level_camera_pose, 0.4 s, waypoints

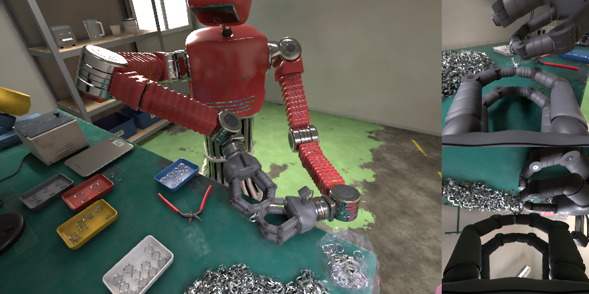R 64 426 324, 31 50 -81, 92 5 38, 0, tips 18 -5 130, 18 5 130, -18 5 131, -18 -5 131. L 60 490 340, -98 7 -17, -17 3 99, 0, tips 19 7 131, 18 -7 131, -18 -6 130, -18 6 130. Camera 1207, -4 58 81, 100 6 0
R516606331531550419592505538000t500500500i500500500m500500500r500500500 L515623335402507483483503599000t500500500i500500500m500500500r500500500

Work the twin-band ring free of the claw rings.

R516607331530550419593505537000t500509494i500486491m500484489r500515490 L514622335402505481481496598000t500485488i500523481m500522484r500479484
